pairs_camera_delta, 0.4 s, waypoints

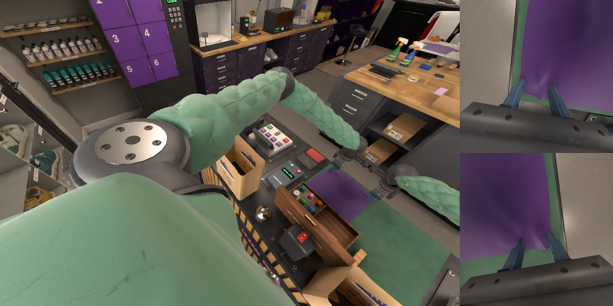R 700 224 838, 1 64 77, 85 -42 34, 46. L 591 93 948, 1 64 77, -85 42 -33, 47. Base. Head 55 50. Camera 1696, -1 -64 -77

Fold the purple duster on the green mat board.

R: position x=+0 y=+3 z=+3 grip=-17 | L: position x=+0 y=+2 z=+3 rotation rx=+0.3 ry=-0.2 rz=+0.1 grip=-19 | base forward=+0 left=+0 turn_left=+0.0
